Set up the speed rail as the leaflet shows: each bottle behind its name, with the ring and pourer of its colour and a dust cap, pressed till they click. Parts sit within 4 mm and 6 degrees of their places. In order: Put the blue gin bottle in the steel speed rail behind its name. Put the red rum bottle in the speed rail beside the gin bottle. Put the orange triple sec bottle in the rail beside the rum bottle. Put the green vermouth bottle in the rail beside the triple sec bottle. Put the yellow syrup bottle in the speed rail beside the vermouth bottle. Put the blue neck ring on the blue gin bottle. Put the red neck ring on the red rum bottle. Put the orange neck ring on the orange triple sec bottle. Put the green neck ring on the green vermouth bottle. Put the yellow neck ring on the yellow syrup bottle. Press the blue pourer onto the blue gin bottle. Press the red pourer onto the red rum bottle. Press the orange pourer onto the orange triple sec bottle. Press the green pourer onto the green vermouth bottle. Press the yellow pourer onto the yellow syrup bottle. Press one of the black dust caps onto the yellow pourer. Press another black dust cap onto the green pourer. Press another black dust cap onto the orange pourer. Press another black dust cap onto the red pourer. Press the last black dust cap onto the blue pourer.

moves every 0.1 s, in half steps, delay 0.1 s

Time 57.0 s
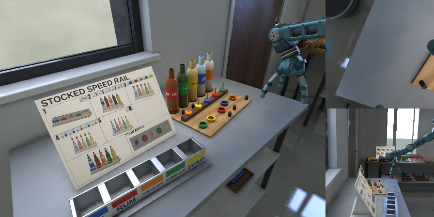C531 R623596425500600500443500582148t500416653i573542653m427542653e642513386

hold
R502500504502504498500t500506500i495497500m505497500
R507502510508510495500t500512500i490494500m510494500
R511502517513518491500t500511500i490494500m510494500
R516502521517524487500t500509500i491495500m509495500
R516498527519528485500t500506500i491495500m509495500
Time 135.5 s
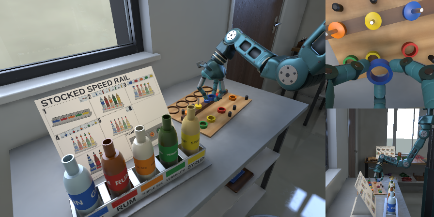C531 R545594424501600501600499506033t500475652i521512652m479512652e589549365

R422464424498482500500
R422464426498480500500
R422464426498480502500
R422464426498482502500
R422462426498482500500
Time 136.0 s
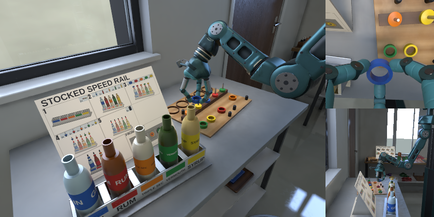C531 R525585404500600500597500523033t500475652i521512652m479512652e581550360

R424462425500482500500
R422462426500482500500
R422464426498482500500
R422464426498480502500
R424464425498480502500
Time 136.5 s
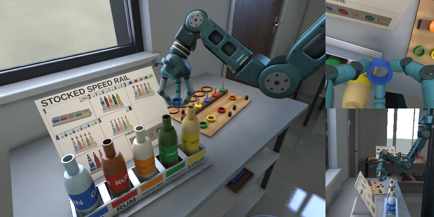C531 R505575385501600500592499539033t500475652i521512652m479512652e569546357

R424464425500482500500
R422462426500482500500
R422464424498482500500
R422464424498482502500
R424468423500482502500
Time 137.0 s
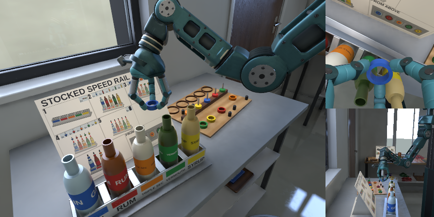C531 R485566365501600500584499553033t500475652i521512652m479512652e554538353

R424470423500482502500
R426476419500492500500
R426482415498504500500
R427488413498514502500
R429492413500522502500
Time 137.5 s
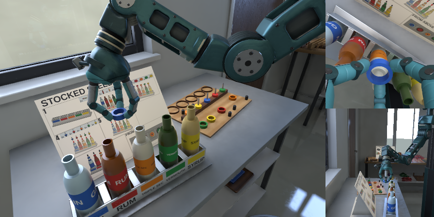C531 R465561344501600500583499556033t500475652i521512652m479512652e539528344

R431498411500526502500
R431502411500526502500
R436506417500524502500
R442508426500522502500
R464518453500516502500
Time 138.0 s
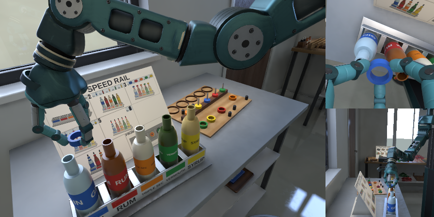C531 R448562322502600500593499537033t500475652i521512652m479512652e529514330

R482526479
R496522496
hold
hold
R500500502500500502500
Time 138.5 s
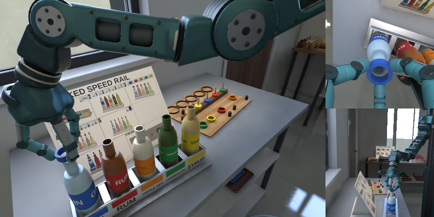C531 R446565319501600500594499534033t500475652i521512652m479512652e528512328

hold
hold
R500500500
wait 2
R502502496500500502500
R504508496
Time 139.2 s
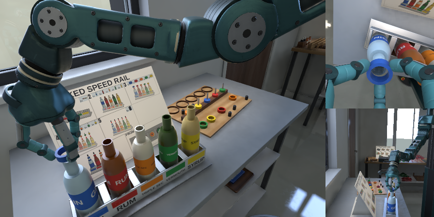C531 R446565319500600500594500534033t500475652i521512652m479512652e529513328

R504514496500500502500
R502522498
R500534498
R500540500
R500538500
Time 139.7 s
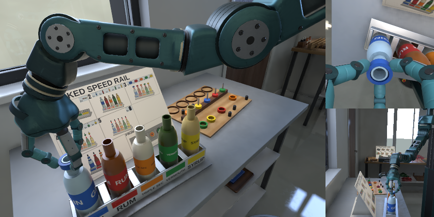C531 R447572318499600500594501534033t500475652i521512652m479512652e530515328

R500532500
R500522500
R500512500
hold
Rt500515493i482489491m518489491
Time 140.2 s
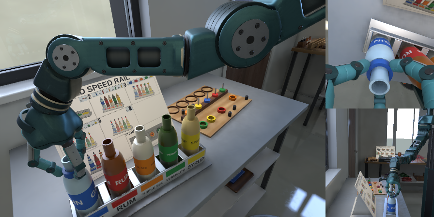C531 R447577318498600500594502534033t500475652i521512652m479512651e530515328

hold
hold
Rt500508497i490494496m510494496
R502502500t500500501i499500500m501500500
R500500500t500499500i501500500m499500500
R500498500t500499500i501501500m499501500
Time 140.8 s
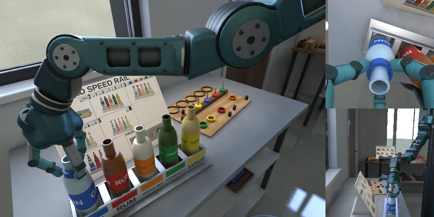C531 R447577318498600500594501534036t500473652i523513652m478513652e530515328

R500484500t500498500i501501500m499501500
R500462500t500498500i502501500m498501500
R502428502t500495500i505503500m495503500
R507410510
R524424532
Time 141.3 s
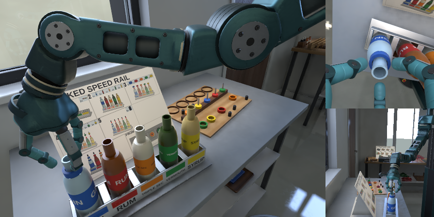C531 R447564319498600500594502534046t500468652i527516652m473516652e530516328

R544454557500498498500t500498500
R562486578
R571504589500496498500
R575514595
R573514593
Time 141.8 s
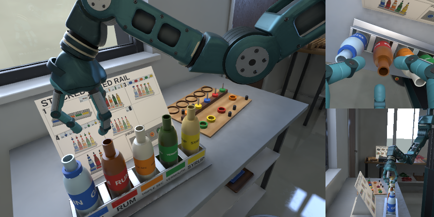C531 R462559338498600500593502536050t500467652i529516652m472516652e540529338

R573514591500498498500
R575516593500496498500m499500500
R575516591500496498500
R575518591500496498500
R577520589
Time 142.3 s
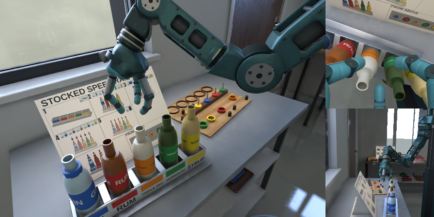C531 R481563361498600500592502539050t500467652i529516652m471517652e553539350

R578522584500496498500
R582526580
R582530576502496498500
R584534574502496498500
R584536572500496498500
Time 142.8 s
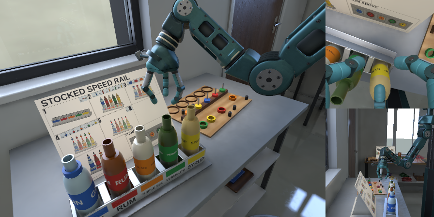C531 R502570382499600500591501542050t500467652i529516652m471517652e567545357

R584540572500496498500
R584540572500496498500
R583542570
R583544570500498498500
R581546570
